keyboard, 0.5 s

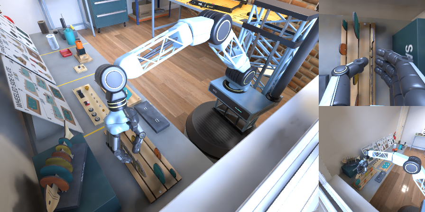R -96 576 338, 17 91 -38, -82 -8 -57, 17, tips 0 -21 176, 30 19 178, 0 19 178, -30 19 178. Camera 1439, 2 71 71, 100 -2 0

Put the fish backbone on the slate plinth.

> f8 x17 thumb 0 9 0 index 0 -9 0 middle 0 -9 0 ring 0 -9 0
